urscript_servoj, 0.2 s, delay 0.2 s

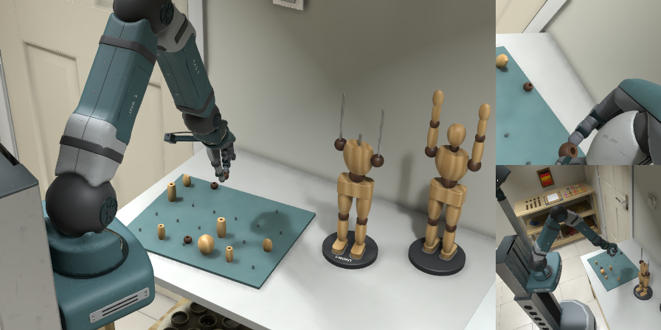R joints -27 35 119 -11 -10, 524 249 156, 6 -9 -99, 82 58 0, 7, tips 16 31 124, 16 61 125, 6 44 66. Torso joints 626. Camera -395 -1052 1194, 51 67 -54, 80 -60 0
servoj([-0.4743, 0.6050, 2.0822, -0.2001, -0.1759])
rq_move(238)
set_thumb([0.016, 0.031, 0.124])
set_index([0.016, 0.061, 0.125])
set_middle([0.006, 0.044, 0.066])
set_torso([0.626])

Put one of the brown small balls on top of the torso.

servoj([-0.4025, 0.3990, 2.0566, 0.0356, -0.1805])
rq_move(255)
set_thumb([0.016, 0.036, 0.123])
set_index([0.016, 0.056, 0.124])
set_middle([0.006, 0.045, 0.065])
